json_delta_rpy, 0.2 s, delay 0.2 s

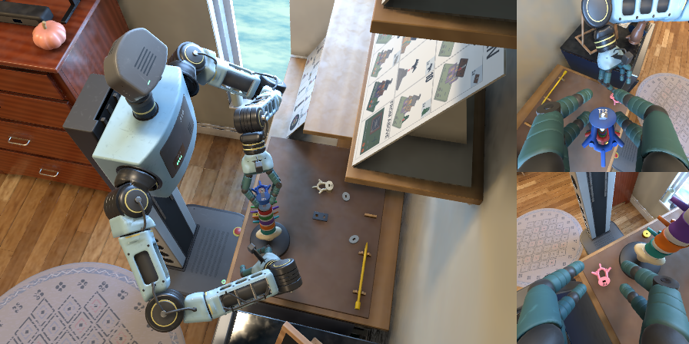R 370 -225 935, -51 30 -81, 50 87 0, 49, tips 19 -33 131, 19 32 131, -19 32 131, -19 -33 131. L 375 -92 1112, 27 -63 -73, -92 -40 0, 27, tips 19 22 131, 19 -22 131, -19 -24 132, -19 24 132. Base. Camera 589 -631 2257, -19 47 -87, 97 24 -8

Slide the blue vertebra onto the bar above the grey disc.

{"left": {"position": {"x": 0.5, "y": -0.3, "z": -6.2}}}
